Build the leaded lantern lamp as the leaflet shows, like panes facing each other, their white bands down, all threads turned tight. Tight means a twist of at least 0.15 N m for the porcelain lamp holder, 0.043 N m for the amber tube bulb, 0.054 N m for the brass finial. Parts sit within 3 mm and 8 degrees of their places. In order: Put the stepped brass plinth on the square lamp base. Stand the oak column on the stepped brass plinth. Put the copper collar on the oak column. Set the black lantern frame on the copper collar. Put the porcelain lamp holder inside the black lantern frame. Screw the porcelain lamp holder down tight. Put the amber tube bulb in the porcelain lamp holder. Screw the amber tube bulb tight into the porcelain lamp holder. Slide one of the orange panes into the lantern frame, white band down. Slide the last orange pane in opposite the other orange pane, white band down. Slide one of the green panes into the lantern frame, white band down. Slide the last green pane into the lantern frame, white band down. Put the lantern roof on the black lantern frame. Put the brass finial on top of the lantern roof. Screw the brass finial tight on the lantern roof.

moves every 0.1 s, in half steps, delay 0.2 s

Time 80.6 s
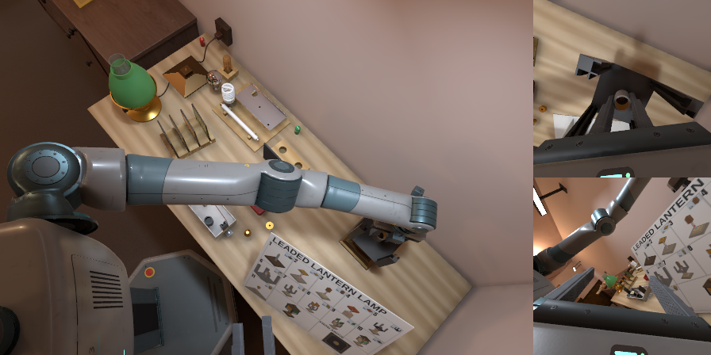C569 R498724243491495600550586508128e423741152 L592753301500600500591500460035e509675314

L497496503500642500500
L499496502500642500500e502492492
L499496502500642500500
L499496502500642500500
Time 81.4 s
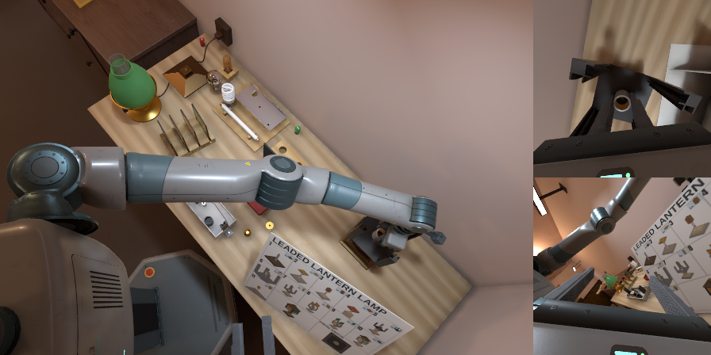C569 R498724243491495600551586508128e423742151 L592753301500600500452500412035e509674316

L498496499500642500500
L498496499500642500500
L498496499500642500500
L496496499500642500500
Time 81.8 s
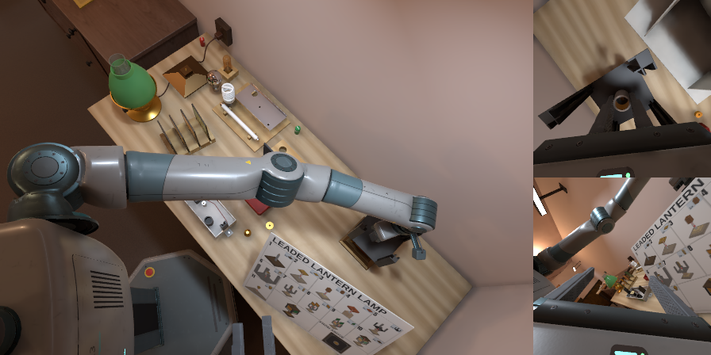C569 R498724243491495600550586508128e423742151 L592753301500600500403500475035e509673317

L496496499500642500500e504494487
L496496501500640500500
L496496501500640500500
L496496501500642500500
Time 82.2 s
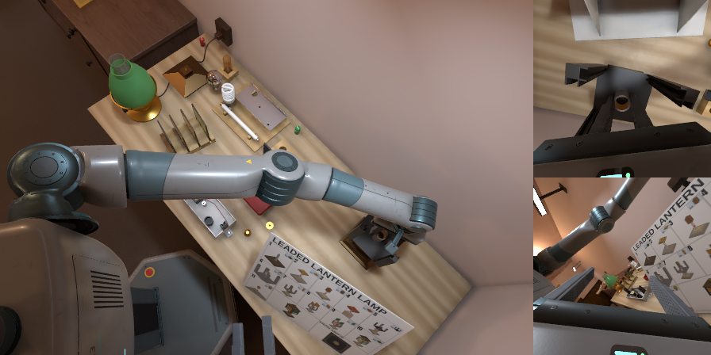C569 R498724243491495600550586508128e423742151 L593753301500600500416500555035e510672318

L496496501500634500500
L496496501500596500500
hold
hold
